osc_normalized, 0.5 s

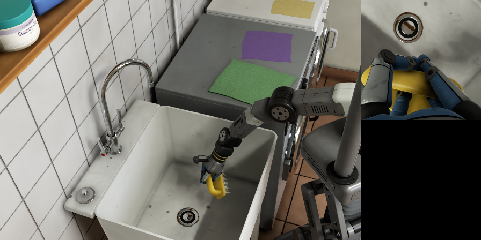R 332 421 699, 3 47 -88, 65 -68 -34, 1, tips 0 -8 113, 4 0 127, 0 6 128, -2 0 123. Camera -676 839 2127, 67 -23 -71, -39 -92 -7

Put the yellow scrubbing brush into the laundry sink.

[0.002, -0.001, -0.321, 0.000, 0.000, 0.000, 1.00, 0.000, 0.030, -0.022, -0.019, 0.000, -0.055, 0.000, -0.023, -0.056, 0.019, 0.000, -0.046]
